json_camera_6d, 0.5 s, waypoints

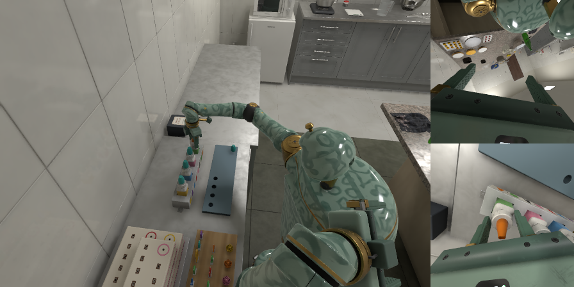R -112 -6 1321, 0 72 69, 46 61 -64, 51. L 281 165 420, 81 11 58, -4 -97 24, 110. Base. Camera 1846, 0 -72 -69
{"right": {"position": [-0.112, -0.006, 1.321], "rotation": [0.886, -0.320, 0.335, 0.463, 0.612, -0.640], "gripper": 0.051}, "left": {"position": [0.281, 0.165, 0.420], "rotation": [-0.590, 0.211, 0.780, -0.036, -0.971, 0.236], "gripper": 0.110}, "base": [0.000, 0.000, 0.000]}

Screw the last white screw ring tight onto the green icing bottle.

{"right": {"position": [-0.112, -0.007, 1.319], "rotation": [0.080, -0.689, 0.720, 0.997, 0.054, -0.059], "gripper": 0.051}, "left": {"position": [0.281, 0.166, 0.419], "rotation": [-0.590, 0.211, 0.780, -0.036, -0.971, 0.235], "gripper": 0.110}, "base": [0.000, 0.000, 0.000]}
